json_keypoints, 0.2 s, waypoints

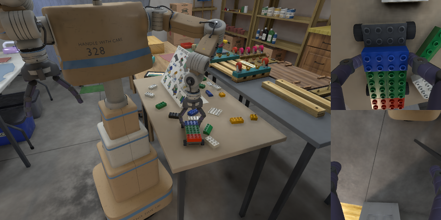R 319 -260 306, 0 0 -100, 0 100 0, 126, tips 0 -74 146, 0 74 147. L 359 259 52, 1 -1 -100, 50 87 0, 57, tips 0 36 146, 0 -37 146. Base. Camera 933 -205 604, -73 41 -54, 50 86 -3
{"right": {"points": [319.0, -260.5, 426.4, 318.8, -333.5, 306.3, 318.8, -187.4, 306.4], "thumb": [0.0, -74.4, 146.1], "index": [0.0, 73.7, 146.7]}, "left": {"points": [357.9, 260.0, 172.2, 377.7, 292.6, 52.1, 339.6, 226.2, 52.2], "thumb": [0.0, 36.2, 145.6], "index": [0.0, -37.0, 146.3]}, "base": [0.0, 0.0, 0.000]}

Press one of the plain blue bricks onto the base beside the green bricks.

{"right": {"points": [319.0, -260.4, 426.3, 318.9, -333.4, 306.3, 318.9, -187.3, 306.4]}, "left": {"points": [358.1, 260.7, 167.9, 374.1, 286.7, 47.8, 343.3, 233.1, 48.0], "thumb": [0.0, 4.0, 135.0], "index": [0.0, 8.9, 127.5]}, "base": [-0.2, 0.0, 0.000]}
